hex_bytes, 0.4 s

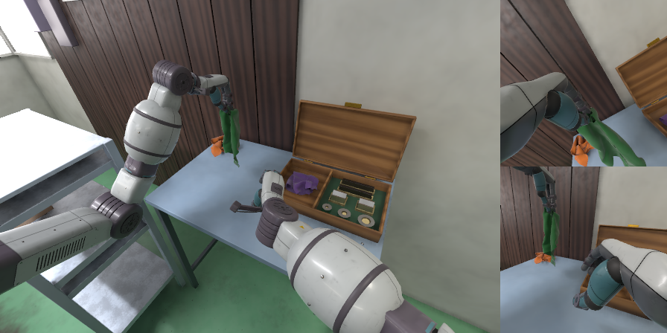R -8 544 560, -31 77 56, 43 -42 80, 61, tips 22 17 154, 30 99 155, 6 99 155. L -113 351 826, 21 92 32, -48 38 -79, 0, tips 21 -48 154, 30 -65 156, 5 -63 154. Base. Camera 1554, -5 61 79, 100 8 0

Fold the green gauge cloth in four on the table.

8988B186574A9F69897C28008008008008008008008008008207D0750800800800FFF800800800800800800800800800800800800
